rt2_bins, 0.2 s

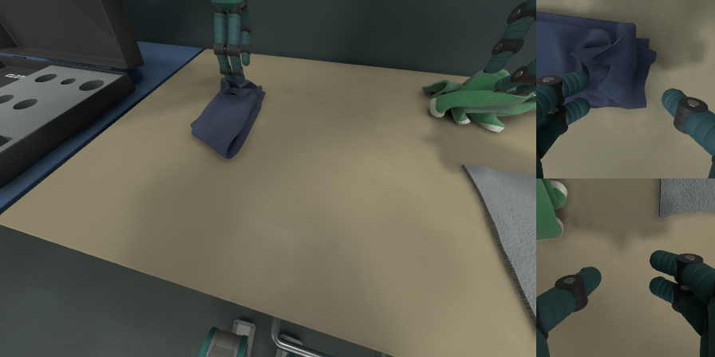R 488 -210 274, -2 0 -100, -100 0 2, 37, tips 0 -28 145, 12 27 147, -12 26 147. L 549 175 217, 0 0 -100, 100 5 0, 56, tips 0 37 146, 12 -36 146, -12 -36 147. Base. Head 15 54. Camera 179 19 373, 57 15 -81, 26 -97 0

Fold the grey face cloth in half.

0 142 150 123 128 133 125 178 128 128 128 128 128 128 128 128 128 131 116 147 127 130 127 159 128 128 128 128 128 128 128 128 128 128 128 128 128 128
